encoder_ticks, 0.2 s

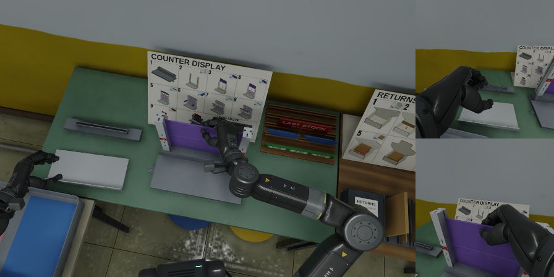R joints 140 41 -102 114 50 -53 116, 612 -45 258, 44 57 -69, 90 -24 37, 0, tips 17 44 122, 21 59 127, 4 55 126, -12 65 122, -28 67 110. L joints 137 95 -89 112 99 -57 44, 505 392 235, 36 -56 -75, -93 -27 -24, 37, tips 15 -21 125, 21 -73 125, 4 -73 125, -12 -73 122, -28 -76 109. Torso joints 110. Base. Camera 224 -32 1163, 37 -2 -93, -2 -100 2
3638,2513,888,3343,2622,1440,3371,0,17,44,122,21,59,127,4,55,126,-12,65,122,-28,67,110,3604,3130,1037,3322,3174,1404,2553,37,15,-21,125,21,-73,125,4,-73,125,-12,-73,122,-28,-76,109,110,0,0,2048

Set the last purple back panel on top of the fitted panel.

3637,2513,888,3343,2622,1440,3371,0,17,43,122,21,59,127,4,55,126,-12,65,122,-27,67,110,3603,3130,1037,3322,3174,1404,2553,37,15,-21,125,21,-73,125,4,-73,125,-12,-74,122,-28,-76,109,110,0,0,2048
